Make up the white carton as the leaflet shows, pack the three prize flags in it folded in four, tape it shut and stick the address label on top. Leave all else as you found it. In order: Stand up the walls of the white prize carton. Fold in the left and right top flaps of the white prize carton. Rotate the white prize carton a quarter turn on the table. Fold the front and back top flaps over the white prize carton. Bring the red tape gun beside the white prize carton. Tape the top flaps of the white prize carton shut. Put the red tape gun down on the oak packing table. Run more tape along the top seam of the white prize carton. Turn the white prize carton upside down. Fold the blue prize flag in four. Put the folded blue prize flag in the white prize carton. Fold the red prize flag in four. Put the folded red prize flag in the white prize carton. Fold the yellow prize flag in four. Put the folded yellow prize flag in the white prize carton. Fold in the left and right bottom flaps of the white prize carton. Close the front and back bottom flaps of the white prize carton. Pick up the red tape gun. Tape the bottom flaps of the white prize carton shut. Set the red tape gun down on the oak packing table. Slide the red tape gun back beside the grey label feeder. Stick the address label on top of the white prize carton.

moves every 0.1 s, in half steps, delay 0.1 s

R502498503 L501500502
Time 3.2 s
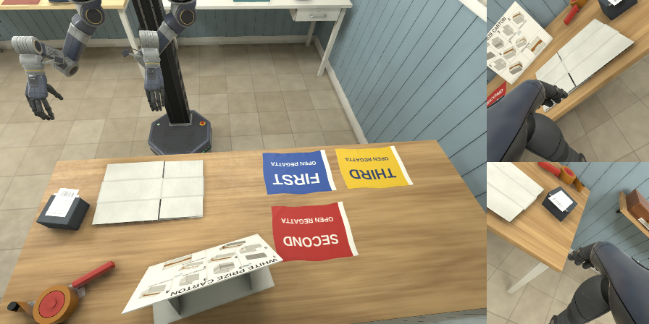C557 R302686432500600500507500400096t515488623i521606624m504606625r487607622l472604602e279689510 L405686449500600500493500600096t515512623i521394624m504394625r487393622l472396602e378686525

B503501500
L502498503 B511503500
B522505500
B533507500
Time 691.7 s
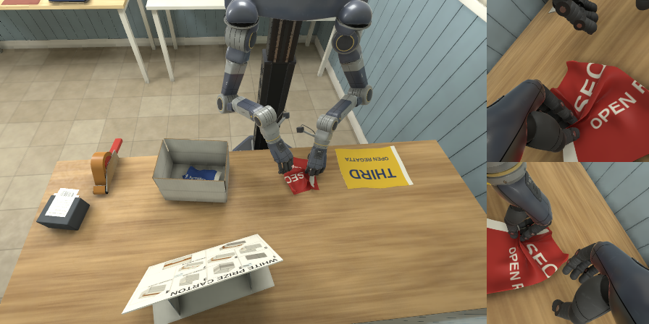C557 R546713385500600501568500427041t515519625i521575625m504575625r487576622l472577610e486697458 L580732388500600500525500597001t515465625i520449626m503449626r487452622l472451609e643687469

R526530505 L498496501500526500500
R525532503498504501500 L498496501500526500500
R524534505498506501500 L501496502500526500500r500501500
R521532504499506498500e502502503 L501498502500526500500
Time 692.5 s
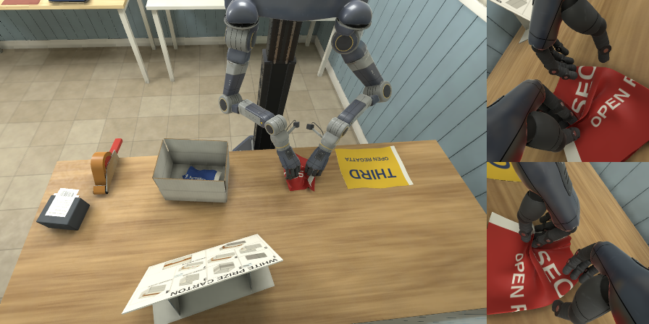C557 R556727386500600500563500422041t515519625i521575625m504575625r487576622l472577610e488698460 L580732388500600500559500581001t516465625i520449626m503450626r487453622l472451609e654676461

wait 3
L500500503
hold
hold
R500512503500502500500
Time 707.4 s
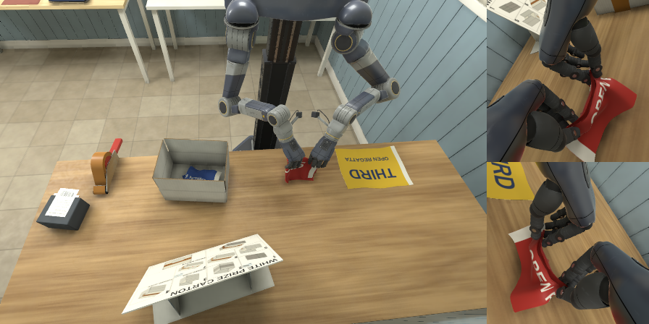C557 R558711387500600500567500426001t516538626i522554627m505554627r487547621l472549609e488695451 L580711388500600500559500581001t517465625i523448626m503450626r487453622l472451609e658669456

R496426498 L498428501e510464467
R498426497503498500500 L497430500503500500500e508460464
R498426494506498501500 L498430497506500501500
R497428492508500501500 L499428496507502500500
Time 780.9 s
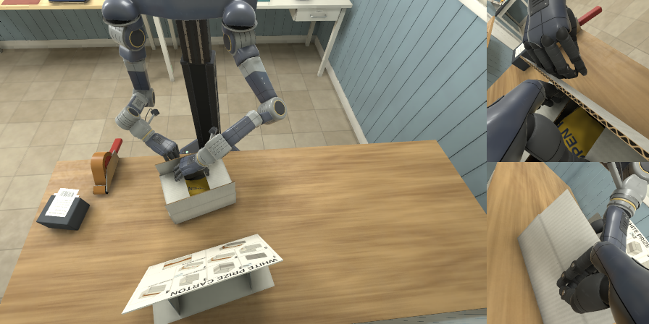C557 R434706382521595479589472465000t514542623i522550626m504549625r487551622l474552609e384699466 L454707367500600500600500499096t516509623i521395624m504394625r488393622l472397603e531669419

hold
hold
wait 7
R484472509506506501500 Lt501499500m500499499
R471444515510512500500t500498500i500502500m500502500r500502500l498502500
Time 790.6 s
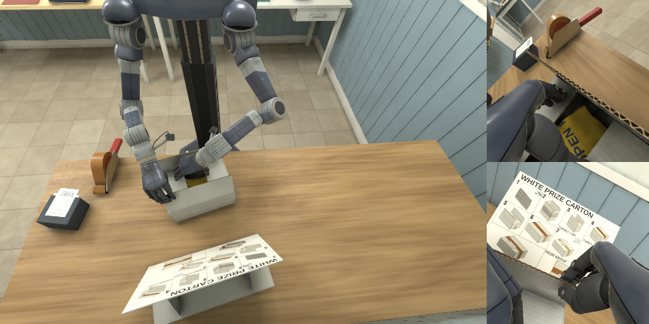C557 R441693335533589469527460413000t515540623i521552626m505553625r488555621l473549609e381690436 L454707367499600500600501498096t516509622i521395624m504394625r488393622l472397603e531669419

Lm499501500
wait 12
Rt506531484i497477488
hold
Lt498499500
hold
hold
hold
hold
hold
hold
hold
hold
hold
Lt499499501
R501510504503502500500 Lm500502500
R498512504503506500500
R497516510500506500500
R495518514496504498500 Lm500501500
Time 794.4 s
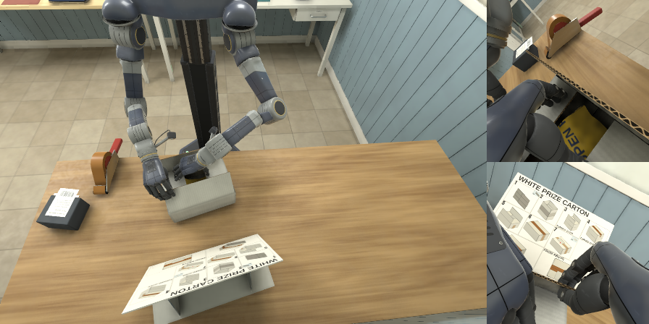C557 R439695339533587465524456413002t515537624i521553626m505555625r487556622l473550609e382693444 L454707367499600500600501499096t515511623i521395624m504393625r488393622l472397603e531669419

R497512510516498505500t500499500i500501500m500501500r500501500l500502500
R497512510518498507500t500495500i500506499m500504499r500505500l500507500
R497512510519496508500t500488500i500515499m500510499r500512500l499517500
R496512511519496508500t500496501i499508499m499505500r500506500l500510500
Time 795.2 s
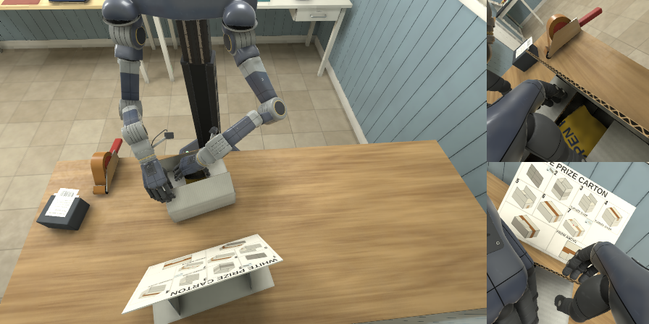C557 R438698343526596488531479407034t515525624i521573624m504576625r488576621l473570609e380689434 L454707367499600500600501498096t515512623i521395624m504393625r488393622l472397603e531669419

R494520515520496507500m499497500
R494522515520496507500i500495500m500495500r500498500
R495524514518498507500m500493500r499496501e492488483 Lm500502501
R495524514515498506500i501496500m500492500r499494501e495490486
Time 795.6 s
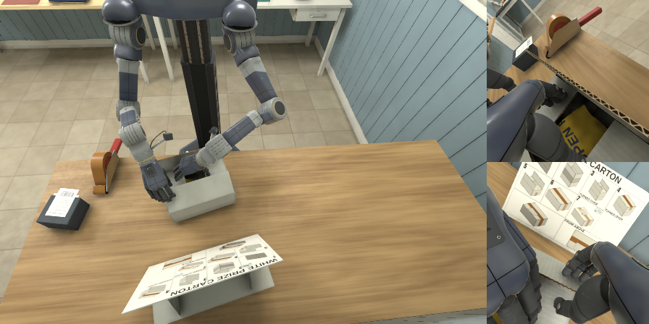C557 R437701345522598500535493406036t514523624i521571626m504577624r488576621l473572609e380686430 L454707367499600500600501499096t515512623i521395624m503394625r488393622l472397603e531669419

R496524511512498503500i500499500m500491500
R497524510510498503500i500501500m500492500r500496500
R499522508r500497500
R500518507m500495500 Lm500499499
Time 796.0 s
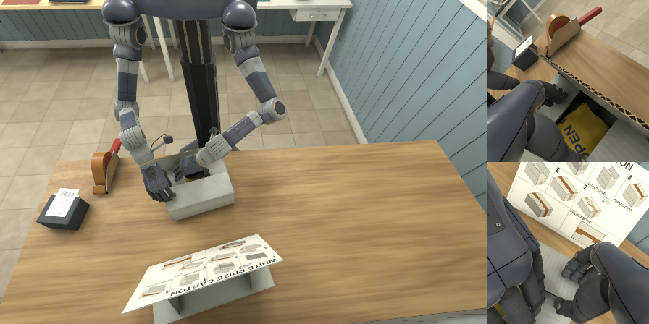C557 R436704347519598507536499407031t514523624i521569625m504570625r488570621l473572609e379685429 L454707367500600500600500499096t515512623i521395624m504395626r488393622l472397603e531669419

Lm500498499
Rm500497501
R499508506r500501500
Rm500498501
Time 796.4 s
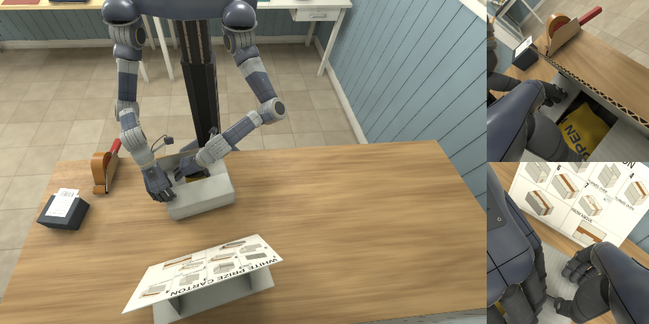C557 R436705347519598507536499407031t515523624i521570625m504569625r488569621l473572609e379686429 L454707367500600500600500499096t515512623i521395624m504394625r488393622l472397603e531669419

Rr500501500
Rm501499500r500501500
hold
hold
Rm500500501
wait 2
Rm500501500
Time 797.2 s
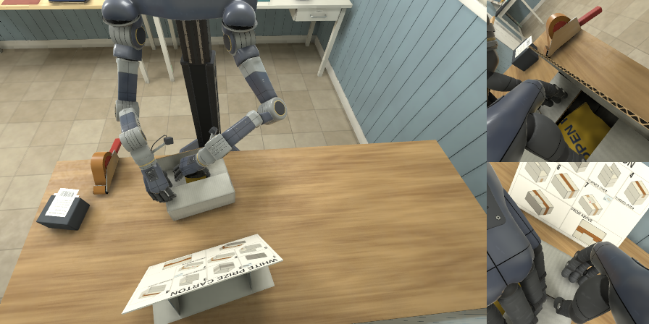C557 R436706347519598507536500407031t515523624i521570625m504569625r488570621l473572609e379686429 L454707367500600500600500499096t515512623i521395624m504394625r488393622l472397603e531669419

hold
hold
Rm499501501
hold
hold
hold
Rm500501501
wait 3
Rm500502502
hold
hold
Rm501502501
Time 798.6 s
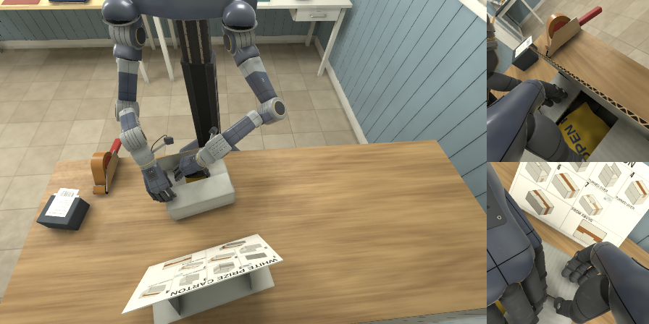C557 R436706347519598507536500407031t515523624i521570625m504570625r488570621l473572609e379686429 L454707367500600500600500499096t515512623i521395624m504394625r488393622l472397603e531669419

R501506504
hold
hold
Rm500503501
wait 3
Rm499502502
hold
hold
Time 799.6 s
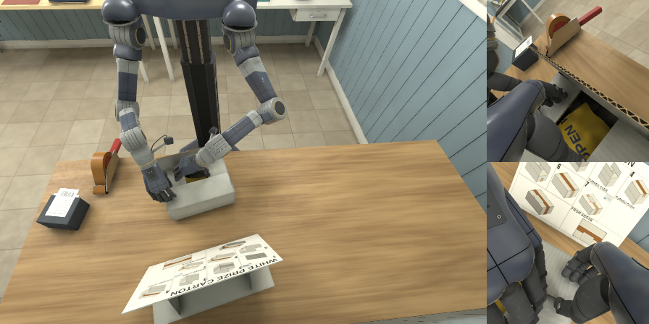C557 R436706347519598507536500407032t515523624i521570625m504570625r488570621l473572609e379686429 L454707367500600500600500499096t515512623i521395624m504394625r488393622l472397603e531669419

R500482503 L500478503
R498460504m500503501 L500458503
R497448502 L500450503
R497446502m500499500 L501450504
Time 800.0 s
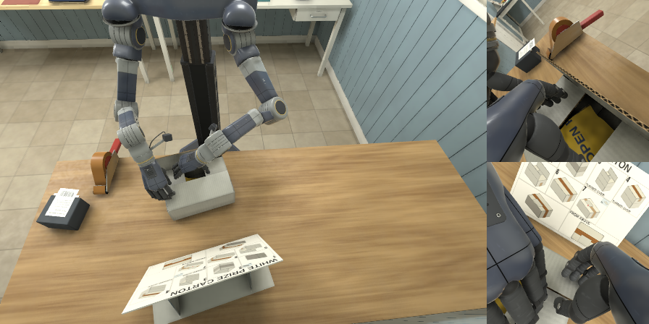C557 R436700347519598508536500407033t515523624i521570625m504573627r488570621l473572609e379684428 L454702367500600500600500499096t515512623i521395624m504394625r488393622l472397603e532667418

R496444505m500498499 L501450504
R496444511498500501500m500497499 L501450504e506474485
R492448519498500507500 L505450504500498503500
R489452526497502510500 L514454505500496503500
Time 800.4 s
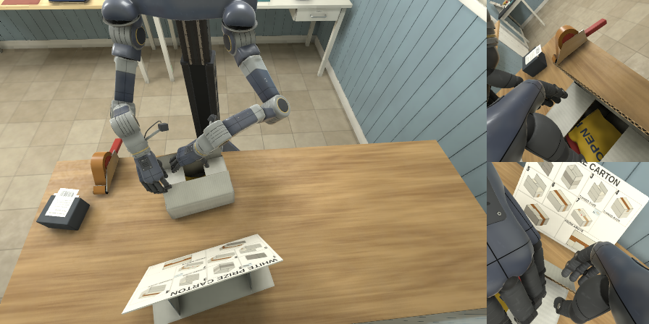C557 R435688349518598507536500407032t515523624i521570625m504571626r488570621l473572609e378681423 L454690367499600500600501499096t515512623i521395624m504394625r488393622l472397603e533663415

R491458534497502512500 L520456507499494506500
R493466540495502514500 L525458506499492508500
R495476546496502511500 L528462511499490508500
R497488552497502510500 L531468514499490508500
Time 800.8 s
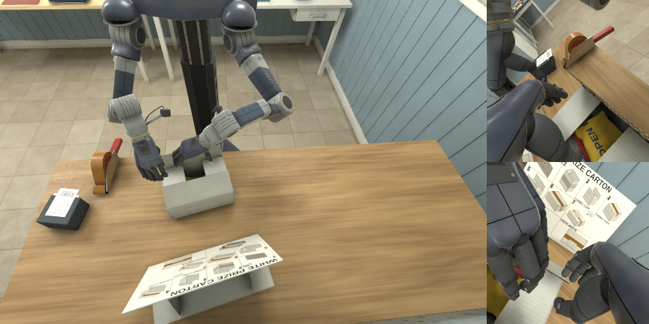C557 R432680356509600504534500406032t515523624i521570625m504570626r488570621l473572609e377679421 L459681368494600499600506504096t515512623i521395624m504394625r488393622l472397603e537661417

R500496556499500508500e494510512 L536480521498490511500
R500500556498500507500e494510515 L539494525500488513500
R501504554498502507500 L540502530500486513500
R502512552499502508500 L539506531498486511500e520534563
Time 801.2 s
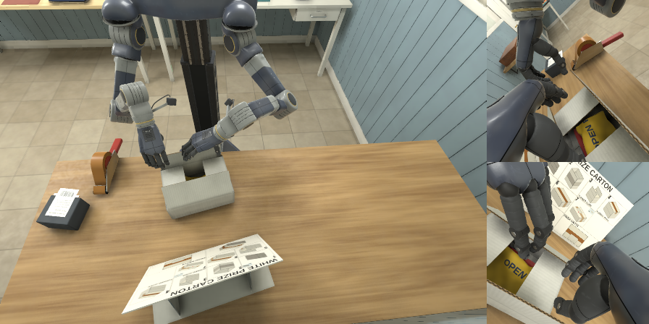C557 R432679368503600501533500406032t515523624i521570625m504570626r488570621l473572609e377682425 L467678373486599497598515513096t515512623i521395624m504394625r488393622l472397603e542666425

R502528539499500506500 L539510531498488511500e516532563
R500542523 L539510531498488511500
R498550511 L537510532498488511500
R498548504 L535508529500490510500
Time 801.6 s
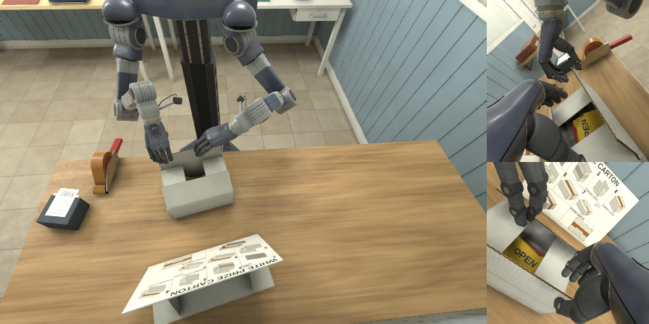C557 R433686375500600501533501406032t515523624i521570625m504570626r488570621l473572609e377687432 L476680379477597493594524523096t515512623i521395624m504394625r488393622l472397603e546674441

R498530501 L521504517500494507500
hold
R498500501 L500500503
hold
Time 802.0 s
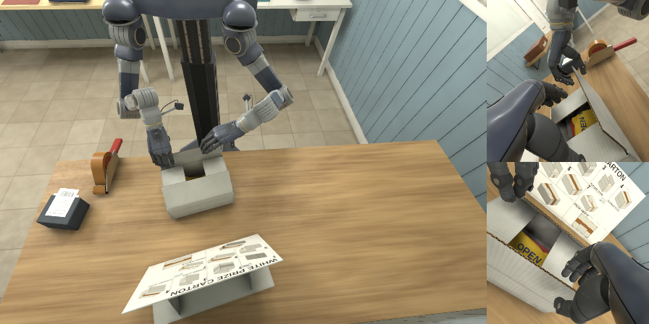C557 R432692375500600501533501406032t515523624i521570625m504570626r488570621l473572609e377690438 L480680382473596492592529526096t515512623i521395624m504394625r488393622l472397603e544679449

hold
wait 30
Lt501499500i500499500
Lt522489502i501491496m500495499r500499500
Lt551458495i503479489m500483497r499490496l498497498
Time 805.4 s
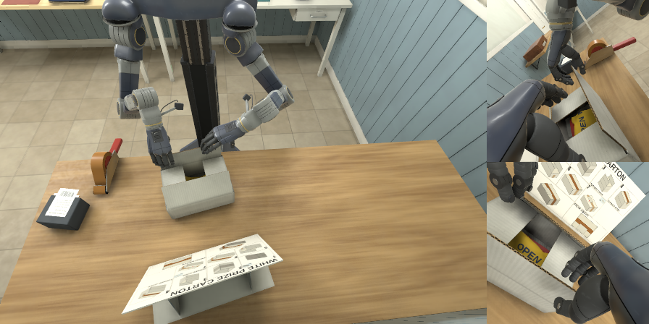C557 R432692375500600501533501406032t515523624i521570625m504570626r488570621l473572609e377690438 L480681382473596492592528526096t515512623i521394624m504394625r488393622l472397603e545679449

Lt558428477i504473482m501468489r498484493l495492495
Lt530412458i505471476m501467484r496469481l491486489
Lt492425458i503482483m501473482r496477485l491485486
Ll493490490
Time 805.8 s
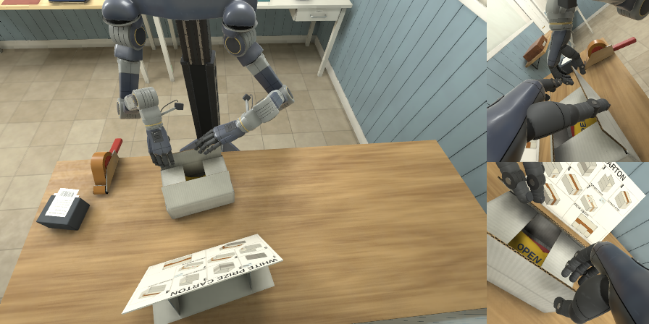C557 R432692375500600501533501406032t515523624i521570625m504570626r488570621l473572609e377690438 L480681382473596492592528526063t579443602i525367609m504362615r485373613l467389598e545679449

Lt483481488m500493493r498492492
Lt491493496i500496495r499494494l498496496
Rt500505500i500495500m500494500r500495500l500495500 Lt495497498
Ll500500499
